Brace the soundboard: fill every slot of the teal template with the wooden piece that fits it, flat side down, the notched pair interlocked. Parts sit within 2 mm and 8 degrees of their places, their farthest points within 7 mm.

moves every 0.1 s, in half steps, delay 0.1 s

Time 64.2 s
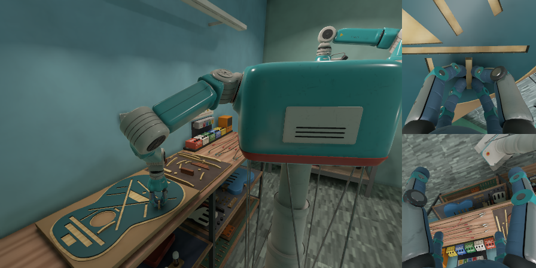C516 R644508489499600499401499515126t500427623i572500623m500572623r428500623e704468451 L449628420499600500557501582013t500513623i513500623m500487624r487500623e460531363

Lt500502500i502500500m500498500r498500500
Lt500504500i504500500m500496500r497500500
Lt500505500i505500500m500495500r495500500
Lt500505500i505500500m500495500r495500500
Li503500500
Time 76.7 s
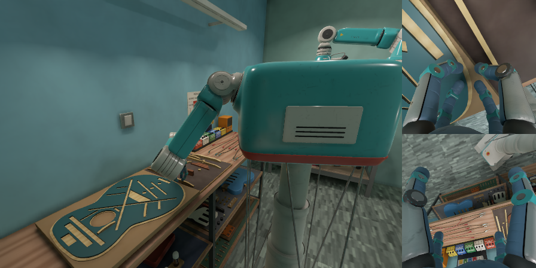C516 R644508489499600499401499515126t500427623i572500623m500572623r428500623e704468451 L467625468500600500540500592026t500520623i520500624m500480624r480500623e468569396

L550498590500492500500e480502597
L550500590501492498500e493506600
L552502591501492498500e501504598
L551502588500492500500e511502598
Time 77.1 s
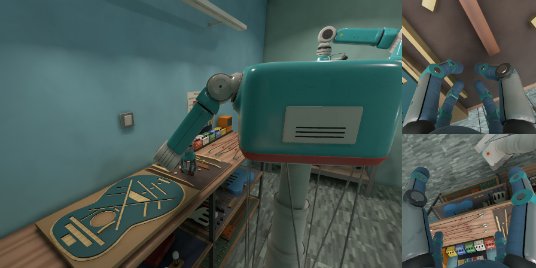C516 R644508489499600499401499515126t500427623i572500623m500572623r428500623e704468451 L478625488500600500534500594026t500520623i520500624m500480624r480500623e464571417

L551500586500492500500e514496595
L542500574501492498500e518496579
L531498558501494498500t500499499i498500499m500502499r502500499
L520498533500496500500t500499500r502500500
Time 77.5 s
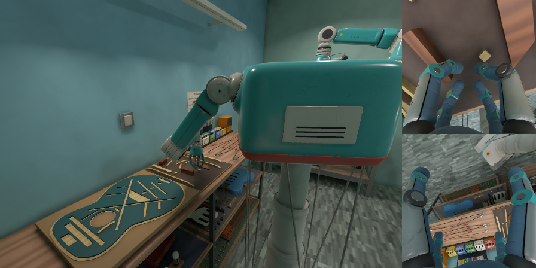C516 R644508489499600499401499515126t500427623i572500623m500572623r428500623e704468451 L489626507500600500529500596026t500520623i520500624m500480624r480500623e467571437

L511498516500496500500t500499500m500501500
Li499500500
hold
L500498500
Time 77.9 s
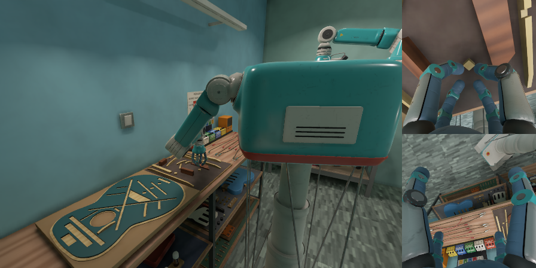C516 R644508489499600499401499515126t500427623i572500623m500572623r428500623e704468451 L492626512500600499526501597024t500519623i519500623m500482623r482500623e470571443

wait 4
L500498497
hold
L500496497
L500496497
hold
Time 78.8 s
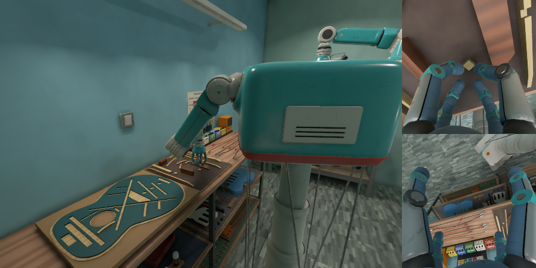C516 R644508489499600499401499515126t500427623i572500623m500572623r428500623e704468451 L492626512500600500526500597024t500519623i518500623m500481624r482500623e470571443

hold
L498508499
L498520499502500501500
L501530498
L501534498t500496500i496500500m500505500r505500500
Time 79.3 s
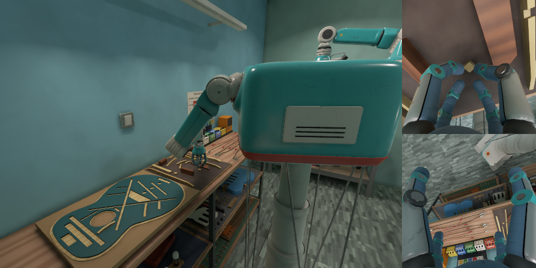C516 R644508489499600499401499515126t500427623i572500623m500572623r428500623e704468451 L491628512500600500526500597024t500519623i518500623m500481624r482500623e471572442

L501528498t500495500i495500500m500506500
L500516500t500495500i495500500m500506499r506500500
L500506500t500495500i495500500m500507499r506500500
Lt500495500i495500500m500506500r506500500
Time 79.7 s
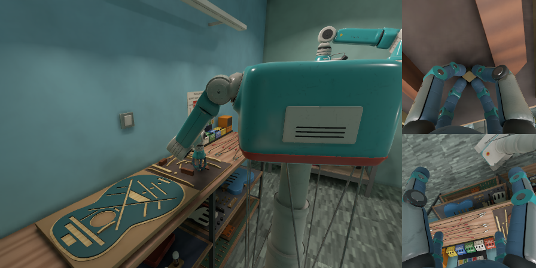C516 R644508489499600499401499515126t500427623i572500623m500572623r428500623e704468451 L492634512500600500526500597015t500514623i515500623m500486624r486500624e472573442

Lt500499499i498500499m500502499r503500499
Lt500498498i496500497m500504497r504500497
Li496500497
hold
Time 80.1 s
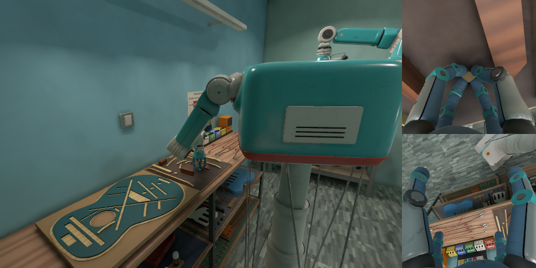C516 R644508489499600499401499515126t500427623i572500623m500572623r428500623e704468451 L492635512500600500526500597013t500513623i514500624m500487624r488500624e472573442

hold
L500490497
L500482497
L495466496500498500500
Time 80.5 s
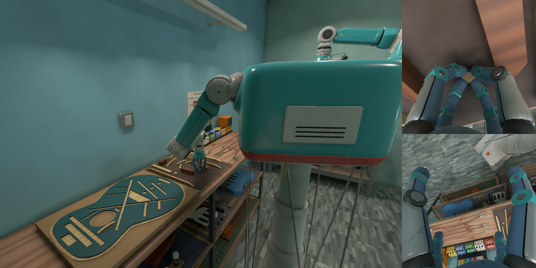C516 R644508489499600499401499515126t500427623i572500623m500572623r428500623e704468451 L492634512500600500526500597012t500513623i513500623m500487623r488500623e472573442

L489454492500496500500e489496492
L476458479500492500500
L459470462500486500500
L442482447500484500500
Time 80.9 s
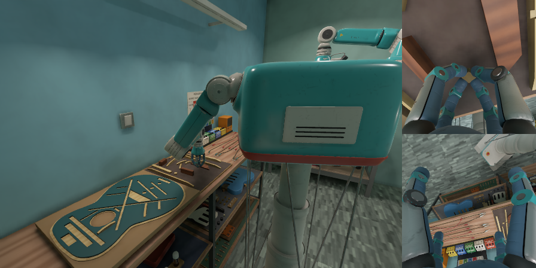C516 R645508489499600499401499515126t500427623i572500623m500572623r428500623e704468451 L489627510500600500523500597012t500513623i513500623m500487623r488500623e469571440

L431492438500484500500
L426498435500484500500
L425498434500484500500e472484427
L425498434500484500500e480482427
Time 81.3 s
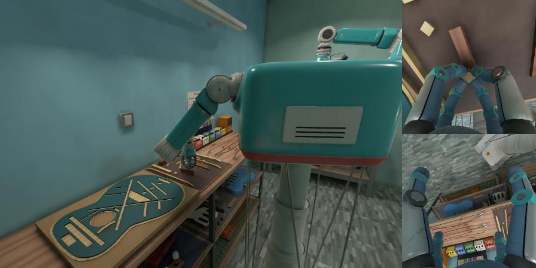C516 R644508489499600499401499515126t500427623i572500623m500572623r428500623e704468451 L475625497500600500511500599012t500513623i513500623m500487623r488500623e461568426

L423498432500484500500e480478430
L425498434500484500500e482476434
L426498432499484502500e485476436
L426498435499484502500e489476442
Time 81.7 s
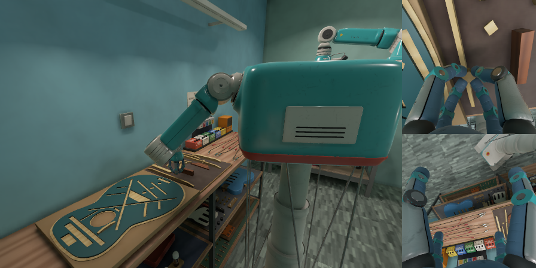C516 R644508489499600499401499515126t500427623i572500623m500572623r428500623e704468451 L458625483500600501498499600012t500513623i513500623m500487623r488500623e457564410

L428498439500484500500
L438498446500484500500
L451498456500486500500
L470498473500490500500
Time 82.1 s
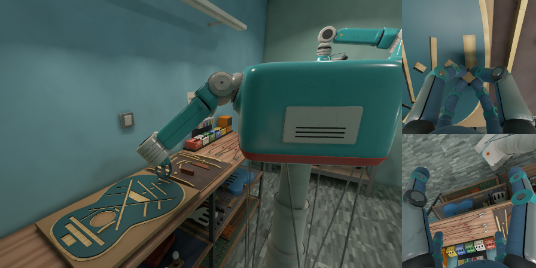C516 R644508489499600499401499515126t500427623i572500623m500572623r428500623e704468451 L443625470500600500486500599012t500513623i513500623m500487623r488500623e455558399

L487498488500494500500
hold
L500498497
hold
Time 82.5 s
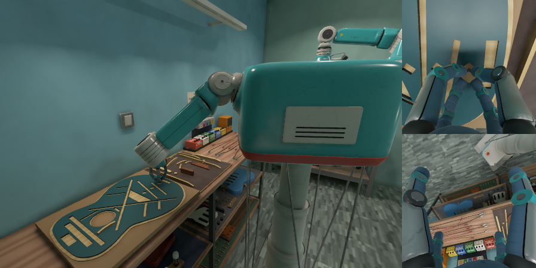C516 R644508489499600499401499515126t500427623i572500623m500572623r428500623e704468451 L439625466500600500481500598012t500513623i513500623m500487623r488500623e455557396

hold
L500498500
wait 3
L500504500
L500510500
L500512500
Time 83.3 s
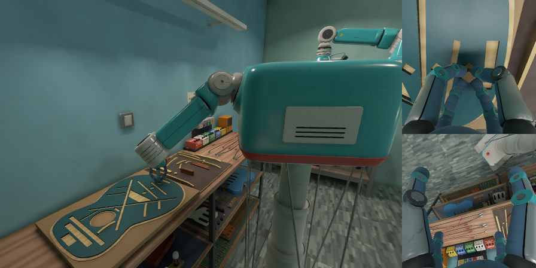C516 R644508489499600499401499515126t500427623i572500623m500572623r428500623e704468451 L439625466500600500481500598012t500513623i513500623m500487623r488500623e455557396

L500510500
L500508497
L500506497
hold
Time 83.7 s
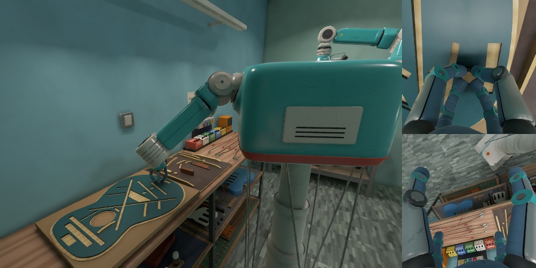C516 R644508489499600499401499515126t500427623i572500623m500572623r428500623e704468451 L439628466500600500481500598012t500513623i513500623m500487623r488500623e455558397

L500500500i497500499m500502499r503500499
Lt500499500i499500500m500501500r501500500
Lt500501500i501500500m500499500r499500500
Lt500502500i502500500m500498500r498500500
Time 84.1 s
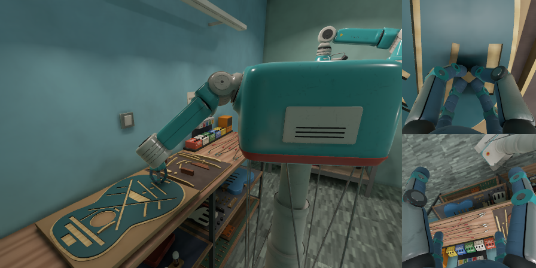C516 R644508489499600499401499515126t500427623i572500623m500572623r428500623e704468451 L439628466500600500481500598013t500513623i514500623m500487623r487500624e455558397

Lt500504500i504500500m500497500r496500500
Lt500504500i504500500m500496500r496500500
Lm500496500r495500500
Lt500502500
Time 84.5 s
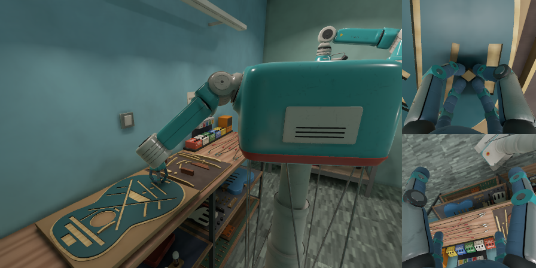C516 R644508489499600499401499515126t500427623i572500623m500572623r428500623e704468451 L439628466500600500481500598020t500517623i517500623m500484623r484500623e455558397

Lm500498500
Lr499500500
hold
L500494500
L500490500
L501488498
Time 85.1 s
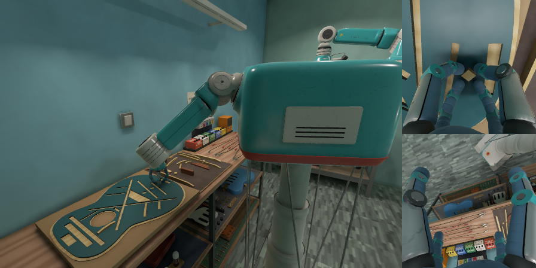C516 R644508489499600499401499515126t500427623i572500623m500572623r428500623e704468451 L439628466500600500481500598024t500519623i518500623m500481623r481500623e455558397

L500486497
L498488499
hold
hold
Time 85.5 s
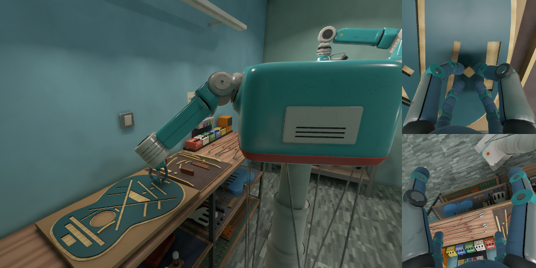C516 R644508489499600499401499515126t500427623i572500623m500572623r428500623e704468451 L439626466500600500481500598024t500519623i518500623m500481623r481500623e455557396

hold
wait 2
L503492502t500504500i504500500m500496500r496500500
L510484510500498500500t500507500i507500500m500493500r493500500
L524478525i507500500
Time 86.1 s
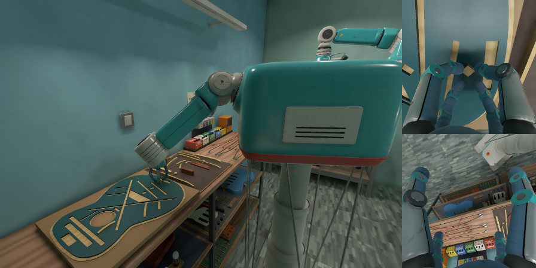C516 R644508489499600499401499515126t500427623i572500623m500572623r428500623e704468451 L439625466500600500481500598027t500520623i520500623m500480623r480500623e455557396

L538476539e503514530
L555484556e508524546
L564494568e510528560
L568496573e514530568
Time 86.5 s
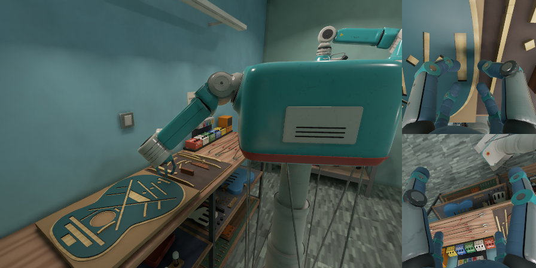C516 R644508489499600499401499515126t500427623i572500623m500572623r428500623e704468451 L449622476500600500480500598037t500525623i525500623m500475623r474500623e455560403

L569496574e519530574
L569498574e524528575
L568498573
L559498562
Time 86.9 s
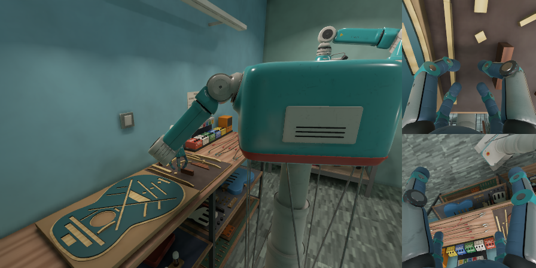C516 R644508489499600499401499515126t500427623i572500623m500572623r428500623e704468451 L464621493500600500480500598038t500526623i526500623m500475623r474500623e459566418

L545498546
L528498529
L513498512e498498516
Le490490507
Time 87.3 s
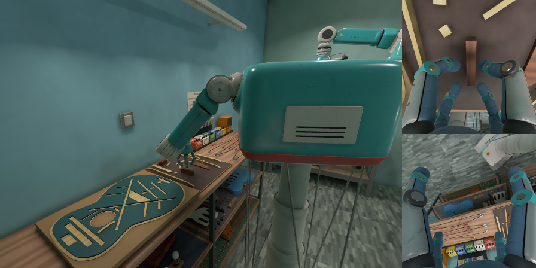C516 R644508489499600499401499515126t500427623i572500623m500572623r428500623e704468451 L473621502500600500480500598038t500526623i526500623m500475623r474500623e463569430

L500496500
hold
hold
hold
L498508499
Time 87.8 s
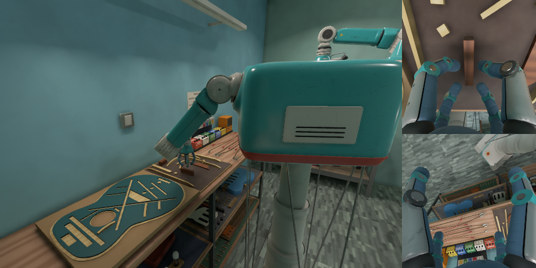C516 R644508489499600499401499515126t500427623i572500623m500572623r428500623e704468451 L473621502500600500480500598038t500526623i526500623m500475623r474500623e462568431

L500520497
L501530498
L501536498t500496500i495500500m500505500r505500500
L500528500t500495500r506500500
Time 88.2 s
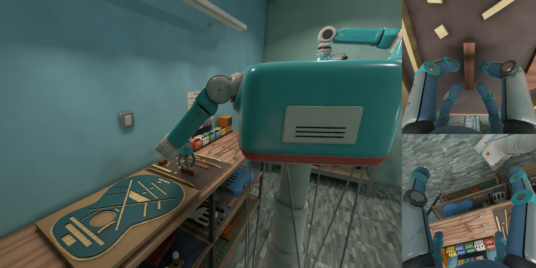C516 R644508489499600499401499515126t500427623i572500623m500572623r428500623e704468451 L473626502500600500480500598038t500526623i526500623m500475623r474500623e463569430

L500514500t500495500i494500500m500505500
L500504500t500495500i494500500m500506500r506500500
Lt500495500i494500500m500506500r506500500
Lt500495500i497500500m500506500r506500500
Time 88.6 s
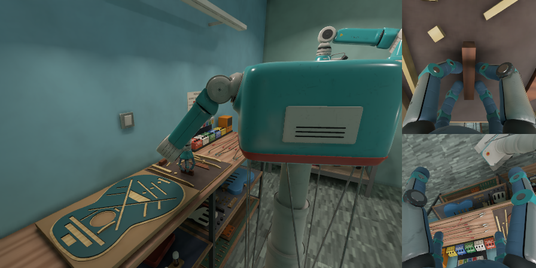C516 R644508489499600499401499515126t500427623i572500623m500572623r428500623e704468451 L473630502500600500480500598027t500520623i520500624m500480623r480500624e464570431

L500498497t500498499i495500498m500504498r505500498
Lt500496498i491500496m500508496r508500496
Lt500496497
Li493500496r507500496
Li493500497m500506497
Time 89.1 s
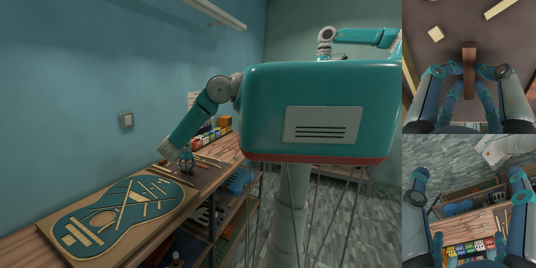C516 R644508489499600499401499515126t500427623i572500623m500572623r428500623e704468451 L473630502500600500480500598023t500518623i518500624m500482623r482500624e464569430

hold
L500492500
L497482498
L488464489
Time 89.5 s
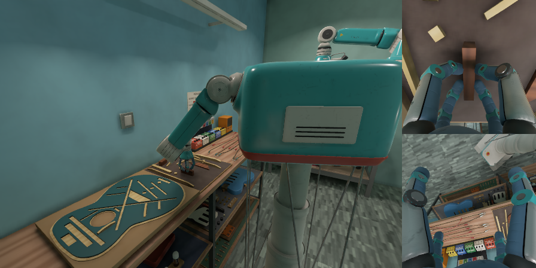C516 R644508489499600499401499515126t500427623i572500623m500572623r428500623e704468451 L473630502500600500480500598023t500518623i518500623m500482623r482500623e464569431

L478454476
L463456460
L448468446
L438482436
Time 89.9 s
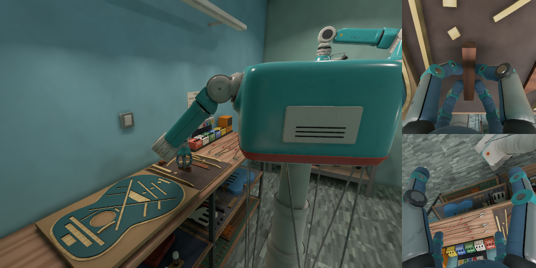C516 R644508489499600499401499515126t500427623i572500623m500572623r428500623e704468451 L468622497500600500480500598023t500518623i518500623m500482623r482500623e459566425

L433492432
L432498431
L433498432e488476436
L443498442
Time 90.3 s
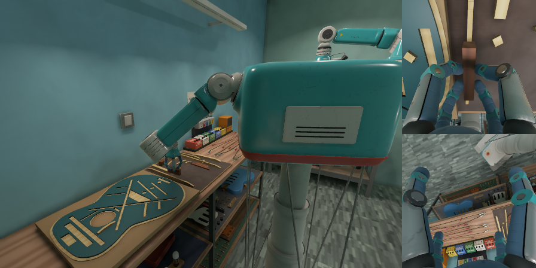C516 R644508489499600499401499515126t500427623i572500623m500572623r428500623e704468451 L454620483500600500480500598023t500518623i518500623m500482623r482500623e453559411

L456498455
L470498473499500502500
L485498486
hold
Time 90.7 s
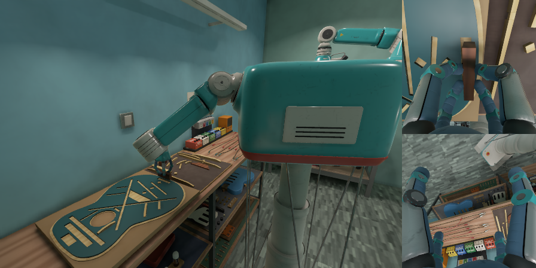C516 R644508489499600499401499515126t500427623i572500623m500572623r428500623e704468451 L444620473500600500480500598023t500518623i518500623m500482623r482500623e451555402

hold
hold
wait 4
L500506500498498496500
L499512502495498494500
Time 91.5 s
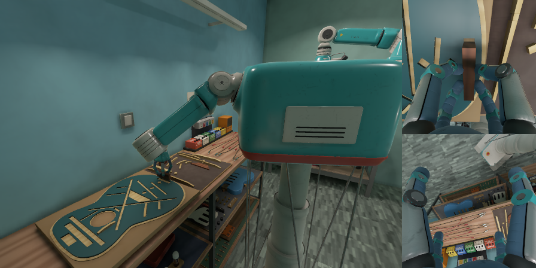C516 R644508489499600499401499515126t500427623i572500623m500572623r428500623e704468451 L443620473499600500480500598023t500518623i518500623m500482623r482500623e451555402

L499514502
L498512499497500498500
L500508497
L500504500
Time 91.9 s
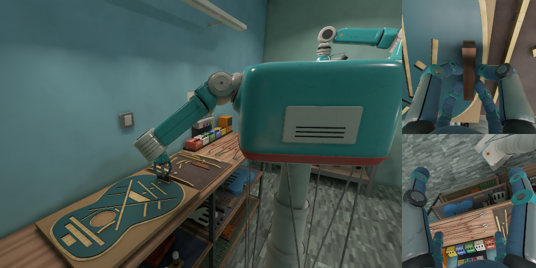C516 R644508489499600499401499515126t500427623i572500623m500572623r428500623e704468451 L443623473503600497479504598023t500518623i518500623m500482623r482500623e451556404

L500500500
L498498499
L497498500
L497500500
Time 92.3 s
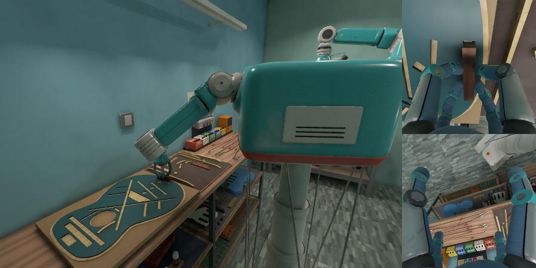C516 R644508489499600499401499515126t500427623i572500623m500572623r428500623e704468451 L443624473503600496479504598023t500518623i518500623m500482623r482500623e452556405

L500502500503500502500
L501502498505500506500
L502502497505500506500r506501498
L502500497504500505500
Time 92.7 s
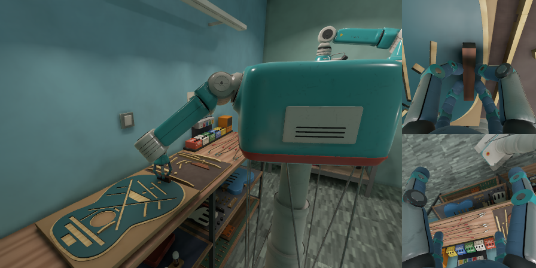C516 R644508489499600499401499515126t500427623i572500623m500572623r428500623e704468451 L443625473501600498479502598024t500518623i518500623m500481623r482500623e452557404

hold
L501498498
hold
hold
Lt500498500i496500499m500503499r503500499
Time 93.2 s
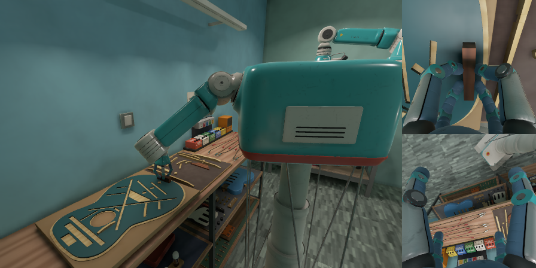C516 R644508489499600499401499515126t500427623i572500623m500572623r428500623e704468451 L443625473498600500479500598024t500518623i518500623m500482623r482500623e452557402

Lt500499500i499500500m500501500r501500500
L500496500t500502500i502500500m500498500r498500500
Lt500503500i503500500m500497500r497500500
L500490500t500504500i504500500m500496500r496500500
L500482500t500498500i499500500m500502500r501500500
L500472497t500496499i494500498m500505498r506500498
L502464501500502500500t500494498i490500497m500509497r509500497
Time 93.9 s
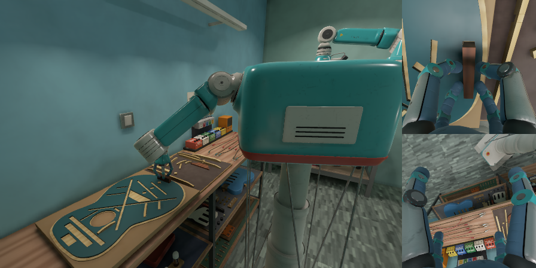C516 R644508489499600499401499515126t500427623i572500623m500572623r428500623e704468451 L444623473498600500479500598030t500522623i522500624m500478623r478500624e452556402

L506474512500506500500t500499500i497500499m500503499r503500499
L512488527500512500500i502500501m500499501r498500501
L520500550500516500500
L528510569501518498500e506522565
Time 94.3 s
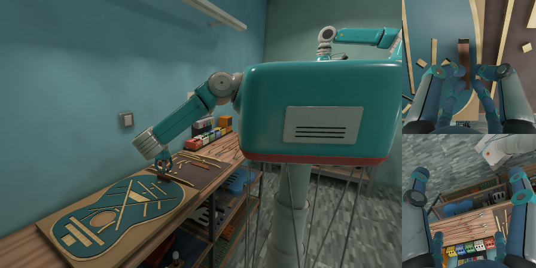C516 R644508489499600499401499515126t500427623i572500623m500572623r428500623e704468451 L445618476498600500484500599021t500518623i516500622m500484622r484500622e450554404

L534520581501518498500e514528578
L536526582498518499500e518526583
L532524571500518500500e518520573
L525520556501518498500e517514558
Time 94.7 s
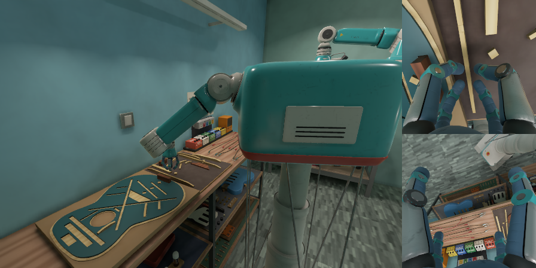C516 R644508489499600499401499515126t500427623i572500623m500572623r428500623e704468451 L452622492499600500497500600023t500519623i519500623m500482623r481500623e452559421

L515512534501512498500
L506504515500506500500
L502500504500504500500
hold
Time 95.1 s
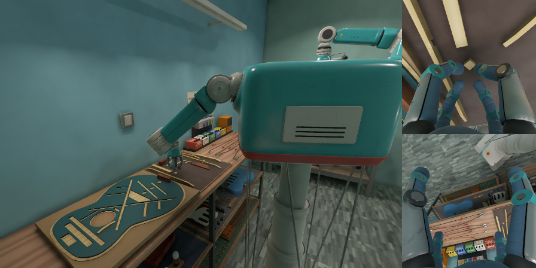C516 R644508489499600499401499515126t500427623i572500623m500572623r428500623e704468451 L455626501500600500507500600023t500519623i519500623m500482623r481500623e455561429

L500498500
hold
hold
L501508498
L501518498
